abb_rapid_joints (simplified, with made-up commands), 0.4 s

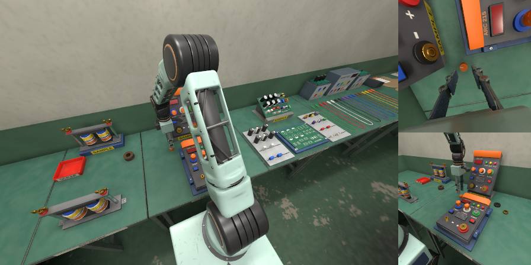R joints -2 37 9 100 -8 44 -77, 527 75 75, -1 0 -100, -100 -3 1, 42. Torso joints 323. Base. Camera -5 105 681, 64 -26 -72, -37 -93 0
MoveAbsJ [-1.7,36.9,9.0,100.2,-7.6,44.3,-77.1], v10, fine, tool0;
g_MoveTo 42.4;
Set_torso [323.5];
Set_base [0.0,0.0,0.0];

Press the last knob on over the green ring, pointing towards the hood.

MoveAbsJ [-2.5,38.8,8.2,100.0,-7.5,42.5,-74.6], v50, fine, tool0;
Set_base [-0.2,0.1,0.0];
